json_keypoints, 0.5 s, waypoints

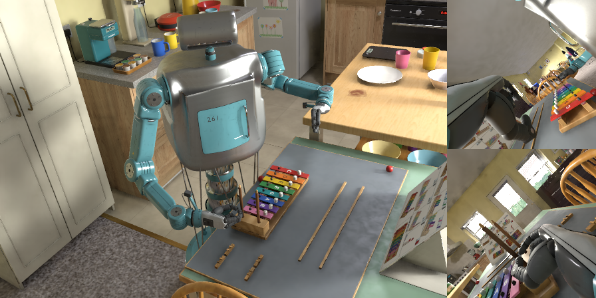R 426 -72 91, -12 99 -1, 99 12 0, 2, tips 18 34 106, 20 56 108, 7 45 63. L 207 352 162, 56 -47 -68, -52 44 -73, 24, tips 16 -20 106, 17 -74 108, 7 -44 74. Base. Camera 1516 -466 1098, -80 26 -54, 37 93 -9
{"right": {"points": [440.2, -191.2, 92.0, 415.3, -73.3, 91.1, 436.9, -70.8, 91.1], "thumb": [18.3, 33.8, 106.2], "index": [20.3, 56.5, 108.0], "middle": [6.7, 44.6, 63.2]}, "left": {"points": [139.9, 408.7, 244.3, 195.5, 361.6, 146.5, 218.3, 342.4, 178.4], "thumb": [16.5, -20.1, 106.2], "index": [16.8, -73.6, 107.6], "middle": [6.5, -43.8, 74.0]}, "base": [0.0, 0.0, 0.000]}

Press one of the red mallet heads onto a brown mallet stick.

{"right": {"points": [339.4, -273.6, 156.5, 328.8, -161.0, 113.6, 357.9, -158.3, 124.7], "thumb": [17.3, 27.3, 106.9], "index": [18.3, 65.8, 107.9], "middle": [6.2, 43.2, 73.1]}, "left": {"points": [266.8, 477.7, 220.5, 301.3, 449.5, 107.0, 329.7, 425.8, 129.8], "thumb": [16.4, -20.0, 106.2], "index": [16.9, -73.7, 107.6], "middle": [6.5, -43.7, 73.5]}, "base": [0.0, 0.1, 0.000]}
